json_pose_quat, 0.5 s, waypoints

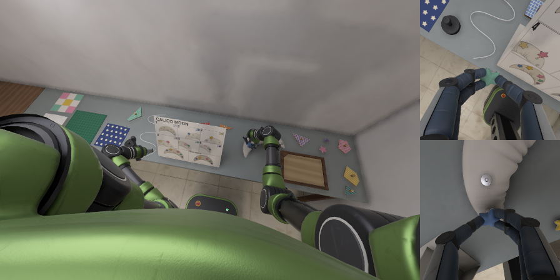R 548 -165 69, 0 0 -100, -50 -87 0, 14, tips 0 -18 144, 12 14 146, -12 14 146. L 328 436 172, 32 15 -93, 42 -91 0, 14, tips 0 17 146, 12 -15 146, -12 -14 146. Base. Head 11 64. Camera 93 12 985, 43 8 -90, 19 -98 0
{"right": {"position": [0.548, -0.165, 0.069], "rotation": [0.002, -0.966, 0.258, 0.000], "gripper": 0.014, "thumb": [0.000, -0.018, 0.144], "index": [0.012, 0.014, 0.146], "middle": [-0.012, 0.014, 0.146]}, "left": {"position": [0.328, 0.436, 0.172], "rotation": [0.040, -0.961, -0.209, -0.178], "gripper": 0.014, "thumb": [0.000, 0.017, 0.146], "index": [0.012, -0.015, 0.146], "middle": [-0.012, -0.014, 0.146]}, "base": [0.000, 0.000, 0.000], "head": [0.193, 1.119]}

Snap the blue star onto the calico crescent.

{"right": {"position": [0.549, -0.166, 0.044], "rotation": [0.004, -0.966, 0.259, -0.005], "gripper": 0.001, "thumb": [0.000, 0.010, 0.130], "index": [0.012, -0.011, 0.133], "middle": [-0.012, -0.009, 0.136]}, "left": {"gripper": 0.000, "thumb": [0.000, 0.003, 0.141], "index": [0.012, -0.002, 0.141], "middle": [-0.012, -0.003, 0.141]}}
